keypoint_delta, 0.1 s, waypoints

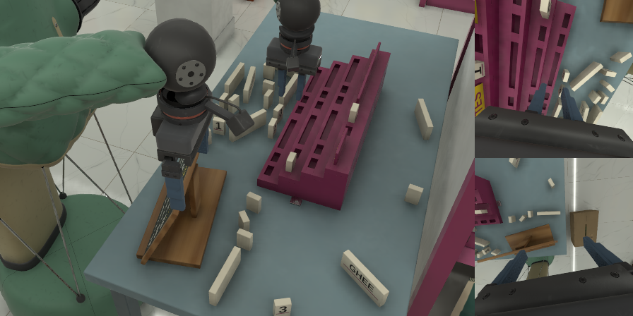R -69 571 543, 0 100 0, -24 0 -97, 110. L 125 734 954, 0 100 0, -93 1 36, 30. Base. Camera 877, 0 70 71, 100 0 0

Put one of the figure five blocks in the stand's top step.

R500500500501501500501500500 L466549513501500501501500500 B500500501
